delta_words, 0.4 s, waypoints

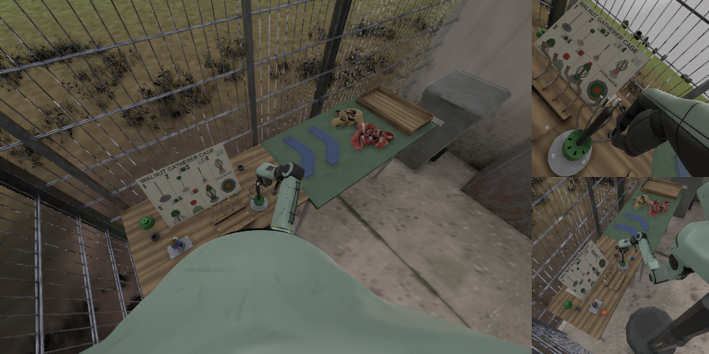R -12 841 527, -8 99 7, -73 -11 67, 0, tips 20 46 148, 23 63 150, 8 54 76, -14 52 67. Base. Camera 979, 0 83 56, 100 0 0

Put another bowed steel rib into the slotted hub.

R down 3 tipaway 0t503515495i502485494m500499501r500499501 B500500500
